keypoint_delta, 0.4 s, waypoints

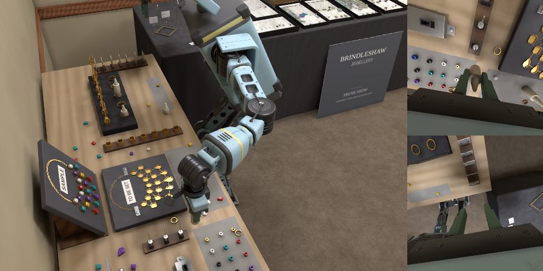R -276 754 1685, -1 100 -1, -36 1 93, 40. L -13 942 642, 0 100 0, -37 0 93, 27. Base. Camera 1033, 1 68 73, 100 -2 0

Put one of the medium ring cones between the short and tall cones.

R500500500 L449438589511501476492501526 B500500500
